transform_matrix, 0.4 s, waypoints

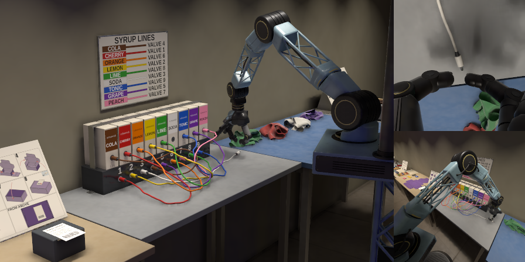R 644 -513 67, 1 -16 -99, 89 -46 9, 17, tips 0 -21 157, 30 124 157, 0 19 160, -30 125 157. Base. Camera -78 2043 781, 34 -91 -24, -94 -35 0
matrix: 0.464 0.886 0.015 0.644 0.876 -0.456 -0.160 -0.513 -0.135 0.087 -0.987 0.067; gripper: 0.017; thumb: 0.000 -0.021 0.157; index: 0.030 0.124 0.157; middle: 0.000 0.019 0.160; ring: -0.030 0.125 0.157
base: 0.000 0.000 0.000

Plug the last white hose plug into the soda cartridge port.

matrix: 0.155 0.983 0.099 0.653 0.980 -0.140 -0.139 -0.488 -0.123 0.118 -0.985 0.006; thumb: 0.000 -0.022 0.157; middle: 0.000 0.020 0.160
